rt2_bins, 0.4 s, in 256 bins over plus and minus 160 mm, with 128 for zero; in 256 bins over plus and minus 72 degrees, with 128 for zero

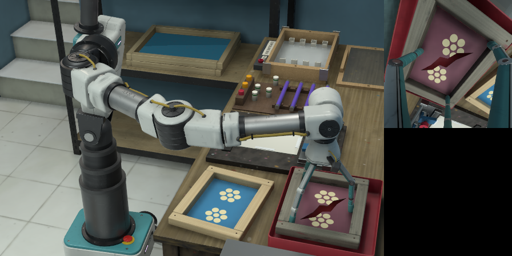R 745 -337 57, 3 1 -100, -99 10 -3, 175, tips 0 -79 202, 97 55 193, -97 55 193. Camera 726 -1680 1096, -20 83 -52, 98 21 -3

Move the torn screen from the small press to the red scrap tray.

0 128 128 107 128 128 128 0 128 128 128 128 128 128 128 128 128
